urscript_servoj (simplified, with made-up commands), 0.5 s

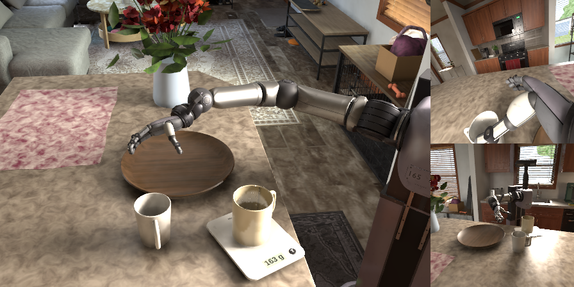R joints 130 90 60 73 -71 -31 49, 557 -542 214, 74 50 -44, 57 -82 3, 81, tips 13 -23 97, 17 101 97, 3 102 98, -11 102 95. Torso joints 779. Camera 1137 114 789, -66 -53 -54, -63 78 1
servoj([2.2614, 1.5645, 1.0510, 1.2655, -1.2306, -0.5418, 0.8470])
rq_move(0)
set_thumb([0.013, -0.023, 0.097])
set_index([0.017, 0.101, 0.097])
set_middle([0.003, 0.102, 0.098])
set_ring([-0.011, 0.102, 0.095])
set_torso([0.779])

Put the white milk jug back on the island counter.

servoj([2.2633, 1.5636, 1.0526, 1.2643, -1.2298, -0.5440, 0.8453])
set_thumb([0.013, -0.023, 0.096])
set_index([0.018, 0.101, 0.097])
